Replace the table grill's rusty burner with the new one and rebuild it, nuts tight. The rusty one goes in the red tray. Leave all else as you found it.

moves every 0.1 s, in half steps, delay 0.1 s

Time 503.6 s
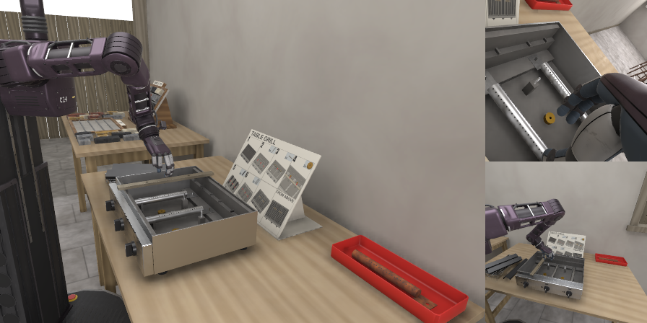C519 R438599505500600499574499433037t513514604i520564606m505564606r492534555l482533550e424509474

R447498536500460500500
R447496536502460501500e500494526
R446498535502460501500e500492535
R447498536500460500500e499494539
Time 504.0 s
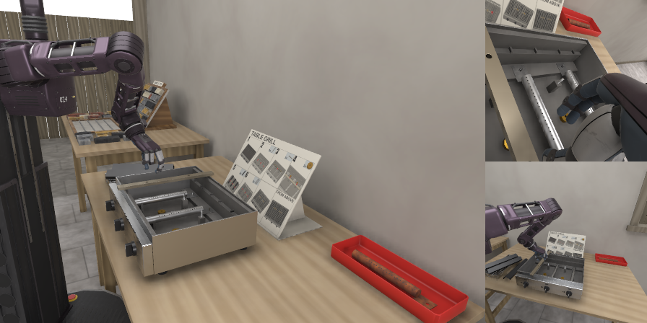C519 R427598512501600499590499457037t513514604i520564606m505564606r492534555l482533550e424508479

R447498536500460500500e498494541
R459498529502448501500e499498513
R477500514501428503500e502506454
R492500502499410502500e500520397
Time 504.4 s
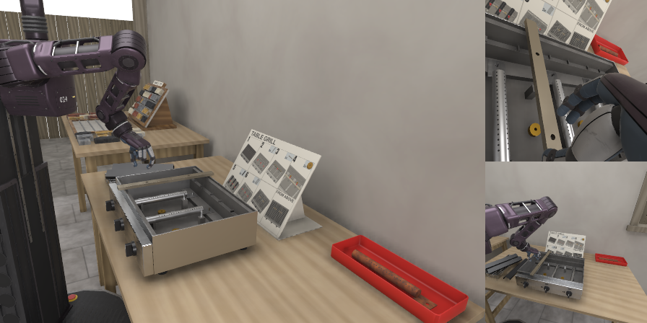C519 R418598519501600500599499487037t513514604i520564606m505564606r492534555l482533550e424507486

R499500497500406500500e493520371
R501500498500404500500e482516366
R500500500500404500500e471512379
R500500500502404501500e467504397
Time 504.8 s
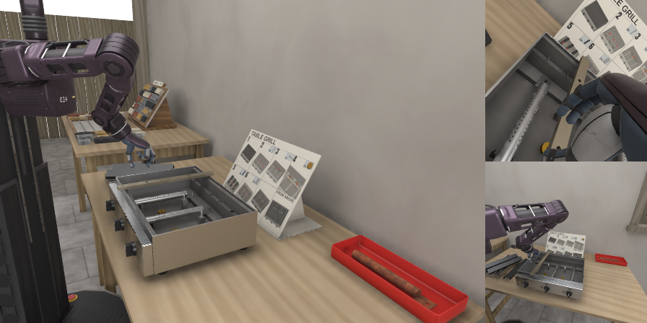C519 R417598519500600499587500550037t513514604i520564606m505564606r492534555l482533550e423510464

R500500500502404501500e471494428
R502498501503404499500
R503498502503406499500
R503498502500424500500
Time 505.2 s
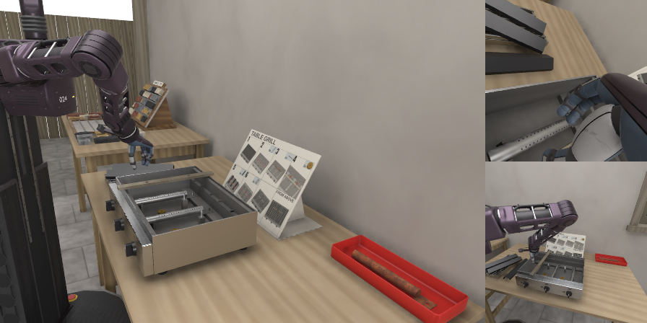C519 R416598519500600500536500593037t513514604i520564606m505564606r492534555l482533550e418508449

R502498501499460502500
hold
hold
hold
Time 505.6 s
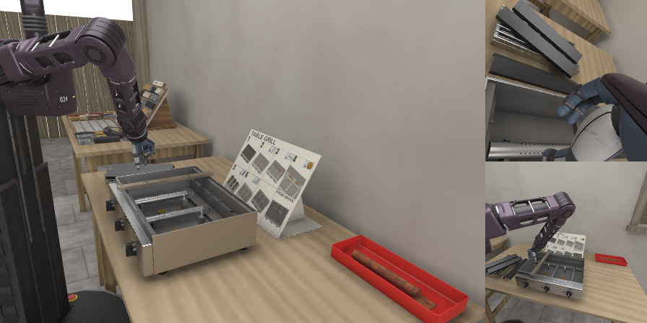C519 R417598519500600500502500600037t513514604i520564606m505564606r492534555l482533550e419502454

R501500503500500500500 B500499501
R500500504 B502495507
B506488520
B511479534
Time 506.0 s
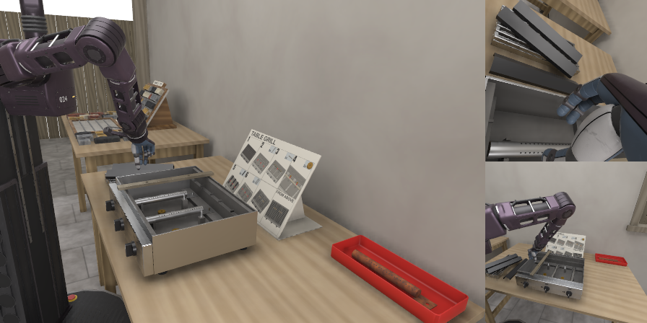C519 R417598519500600500501500600037t513514604i520564606m505564606r492534555l482533550e420502454

B515471546
B518465557
B520461565
B523457571
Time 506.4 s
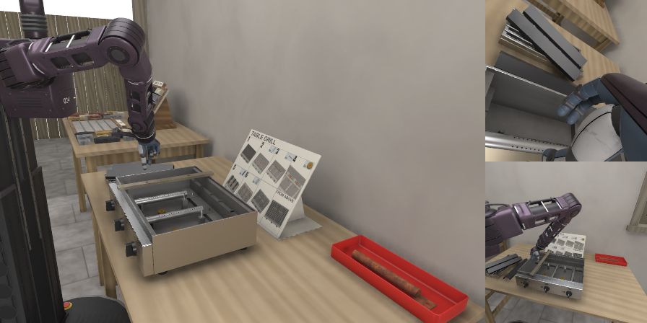C519 R422598518500600500488500599037t513514604i520564606m505564606r492534555l482533550e434502455

B524455574
B523457571
B523459569
B520463562
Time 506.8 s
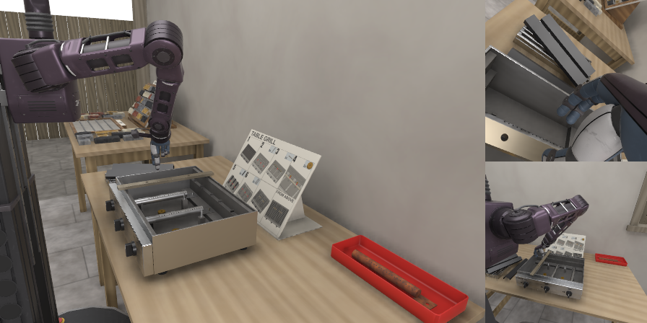C519 R431598519500600500467500594037t513514604i520564606m505564606r492534555l482533550e456502460

B516468552
B513475541
B509483527
R494498501 B504491514
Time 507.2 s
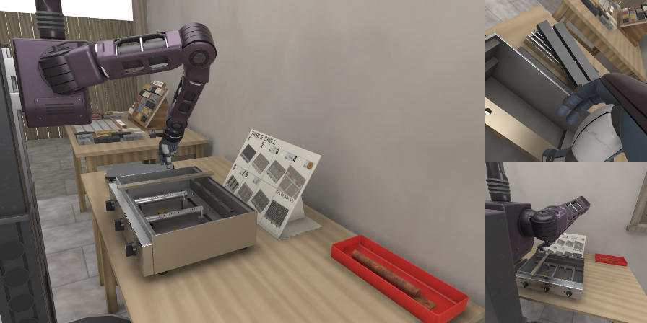C519 R438598522500600500452500588037t513514604i520564606m505564606r492534555l482533550e472502467

hold
hold
hold
hold
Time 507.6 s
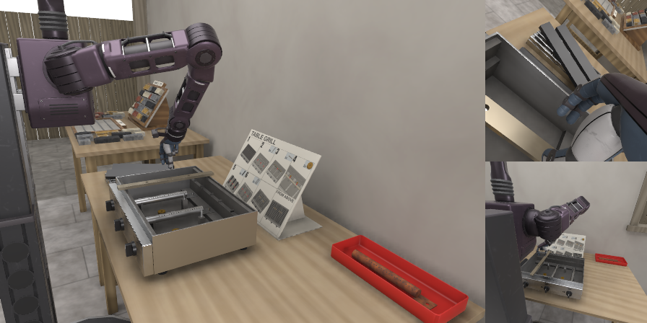C519 R438598522500600500450500586037t513514604i520564606m505564606r492534555l482533550e474502468

R504536498
R504568498
R501572498
R498552499
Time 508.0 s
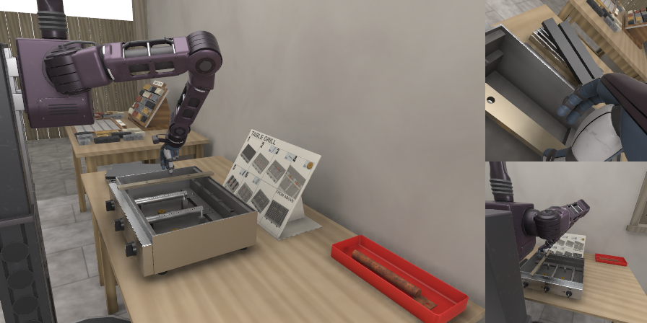C519 R439604522500600500450500586037t513514604i520564606m505564606r492534555l482533550e476509468

R497528501
hold
hold
Rt500505500i500494500m500494500
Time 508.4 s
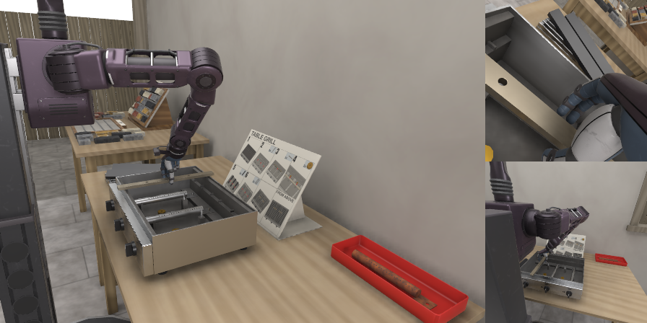C519 R439612522500600500450500586037t513514604i520564606m505564606r492534555l482533550e476516468

hold
Ri500494500m500494500
Rt500504500i500494499m500494499
Ri500494499m500494499
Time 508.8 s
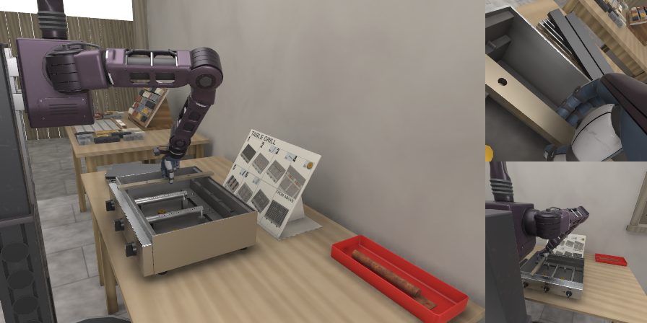C519 R439612522500600500450500586027t513519604i520559606m505559606r492534555l482533550e476516468

Rt500504500i500494500m500494500
Rt499500500i499500500m500499500
Rt501509498i499497499m500497499l500500499
Rt502517495i499493497m500494496r500500498l500500498
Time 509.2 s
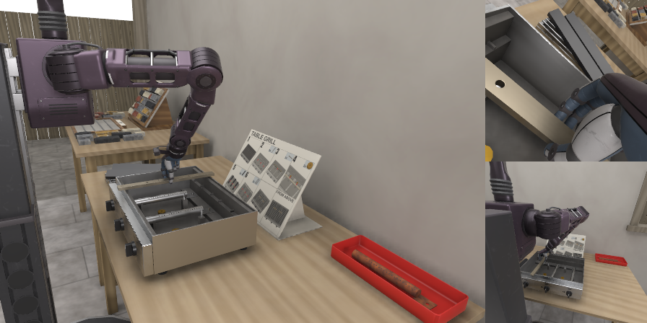C519 R439612522500600500450500587022t513520605i520555606m505554606r492534555l482533550e476516468

Rt502523493i499490497m499491496
Rt502521493m499491496r500500497l501500498
Rt502522493i498489497m499489496l501500498
Rt502521493r500500498
Rr500500498l500500498
Rr500500498l500500498
hold
R497488501r500500498l500500498
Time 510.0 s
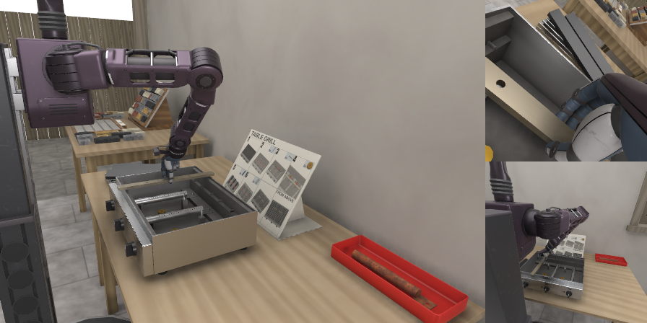C519 R439612522500600500450500586019t513522604i520554605m505554605r492534551l482533546e476516468

R500466500
R504458498498508499500
R507470493498522499500m500490496r499501499l500501499
R513486487500534500500
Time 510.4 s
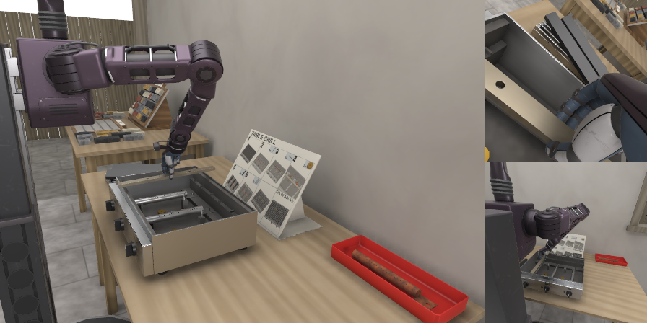C519 R440607522500600500451500587019t513522604i519554605m505553605r492534549l482533544e476511467

R517494484500538500500
R518498485500538500500
R518500485500538500500r500501499l500501499
R517498487500538500500e503532446
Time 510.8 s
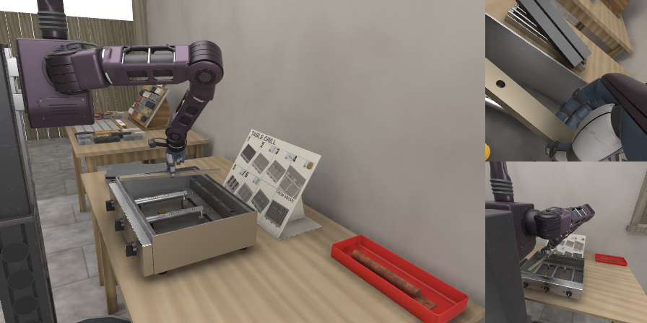C519 R444605518500600500475500597019t513522604i519554605m505554605r491535548l482534543e477513459

R517498484500538500500e502538443
R517498484500538500500e497542440
R517500484501538498500e495544443
R518498485501538498500e491544450
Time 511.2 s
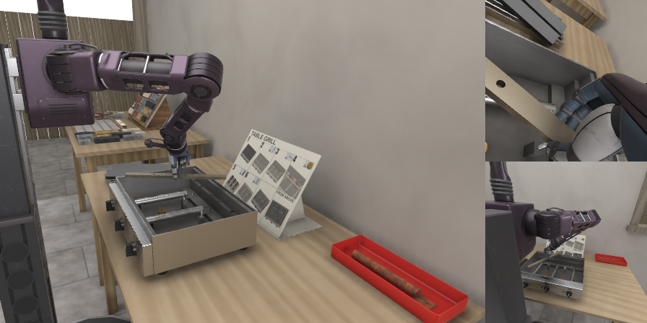C519 R448605515499600500502500600019t513522604i519554605m505554605r491535547l482535543e477521447

R518500485500538500500e489542458
R518498485500538500500e488536462
R517498484500538500500
R517498484500538500500
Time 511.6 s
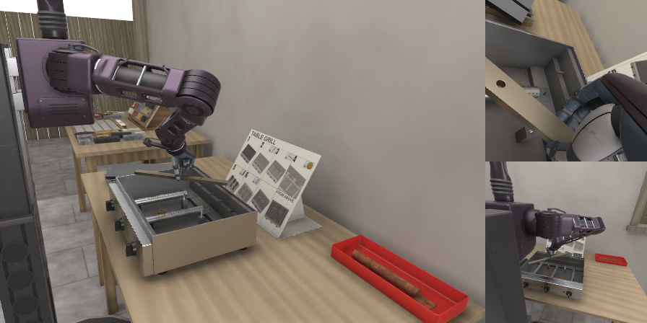C519 R452605512499600500529500596019t513522604i519554605m505554605r491535547l482535543e476529438

R518500485500538500500
R518500485500538500500
R518498485499538497500
R518498485499538497500t501521493r500501500e498510499
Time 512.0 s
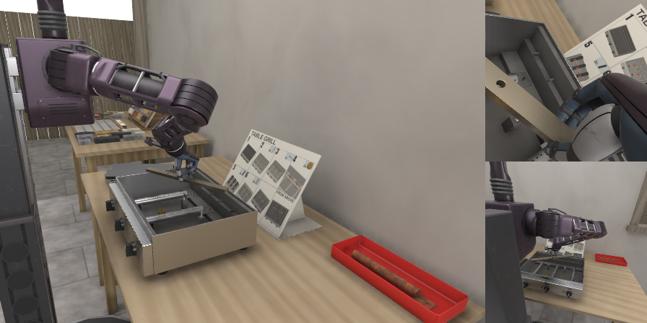C519 R456605509499600500554500584019t513522604i519554605m505554605r491535547l482535543e474533435

R517498487500540500500e500508500
R517500487500538500500e497512505
R515502488500538500500e499512506
R511522490498534499500
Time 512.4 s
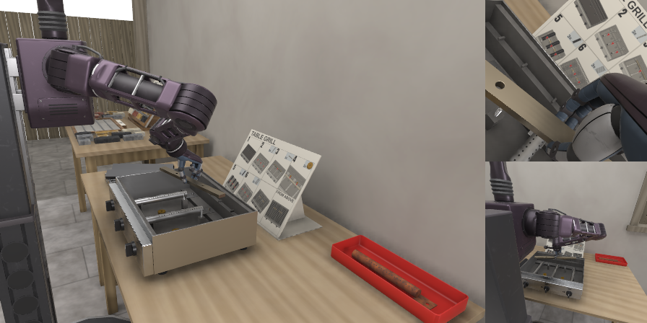C519 R461605506500600500575500566019t512522604i519554605m505554605r492536547l482535542e474536435

R506554494498524499500
R504570498500514500500
R501562498
R498540499
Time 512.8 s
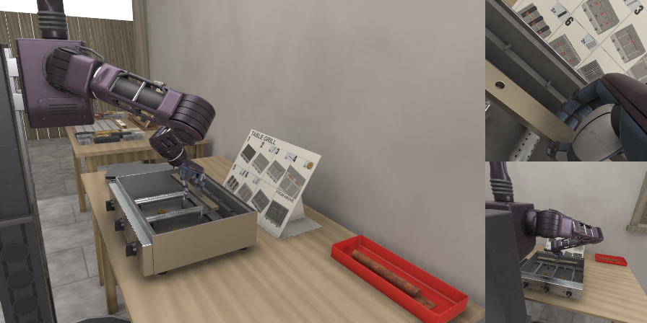C519 R463616504499600500586501550019t512522604i519554605m505554605r492536547l482535542e472545437

R497516501
hold
hold
R497498501
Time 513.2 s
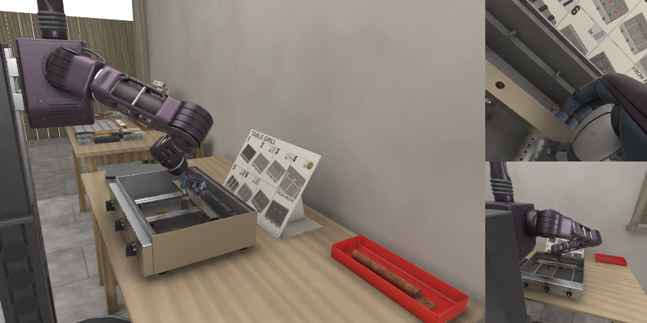C519 R463620504499600500586500550019t512522604i519554605m505554605r492536547l482535542e471546438

hold
R499502502501500498500
R498506503
R498508503
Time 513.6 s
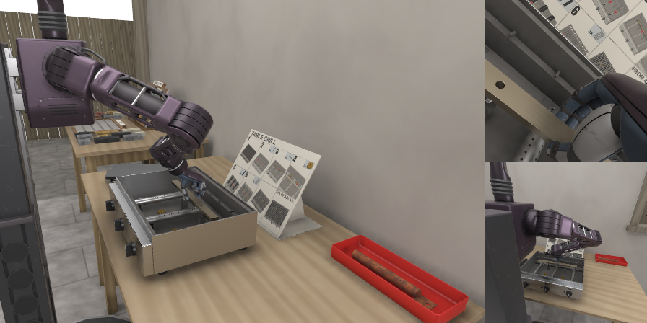C519 R463620504500600501586500551019t512522604i519554605m505554605r492536547l482535542e471546438

R498508503
R499508502e500502504
R497508501e501500503
hold
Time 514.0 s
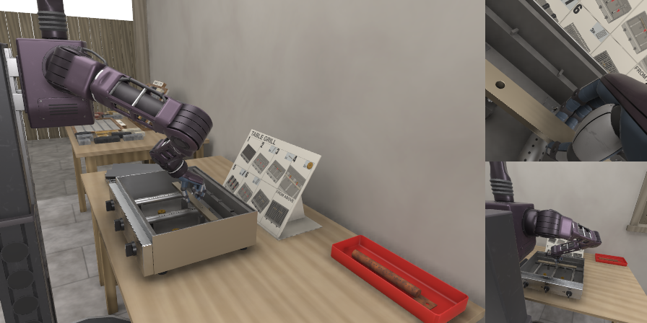C519 R463622504500600501586500551019t512522604i519554605m505554605r492536547l482535542e471548438

hold
hold
R499508502502502501500
R499516502
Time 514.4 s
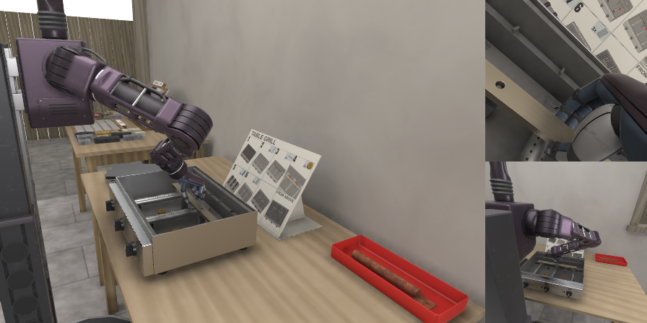C519 R463623504500600501586499551019t512522604i519554605m505554605r492536547l482535542e471548439

R497522501
R497520501501500498500
hold
R497502501
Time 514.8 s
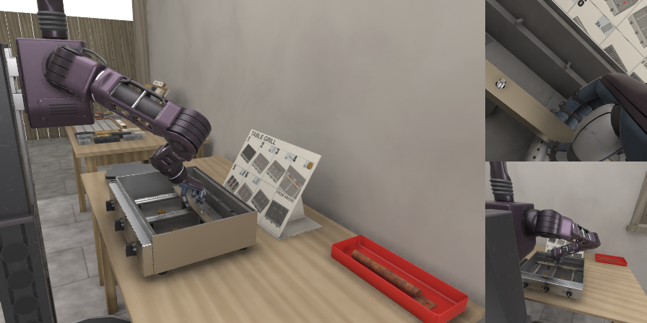C519 R463627504500600502587499550019t512522604i519554605m505554605r492536547l482535542e470550439

hold
hold
Re495508490
R499500502e481526474
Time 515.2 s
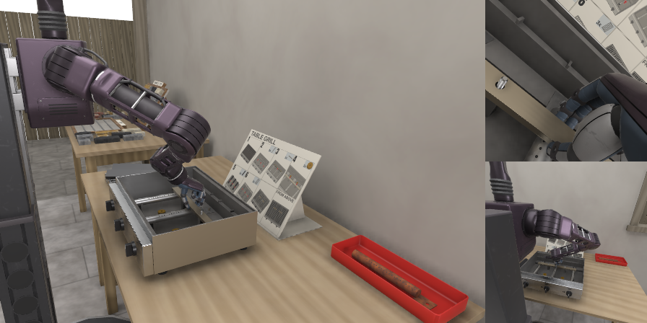C519 R463627504500600502587499550018t512522604i519554605m505554605r492536547l482535542e469551439

Re468542461
Re461548457
Re459548460
Re456546465
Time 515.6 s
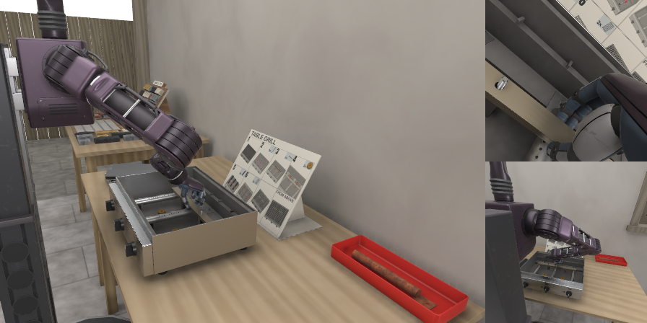C519 R463627504500600502587499550018t512522604i519554605m505554605r492536547l482535542e464558433

Re453546469
Re451546472
Re448544477
Re444544480
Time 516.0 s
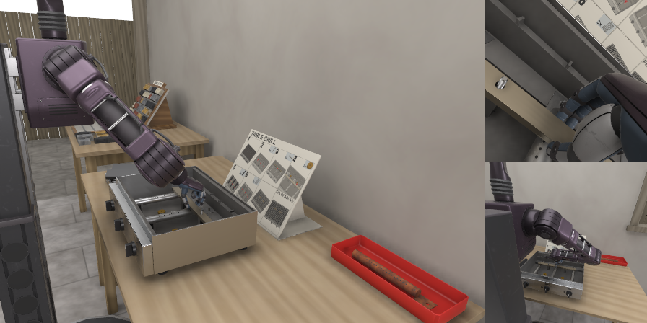C519 R463627504500600502587499550019t512522604i519554605m505554605r492536547l482535542e455567427

Re441544485
Re438546490
Re433546494
Re436542498
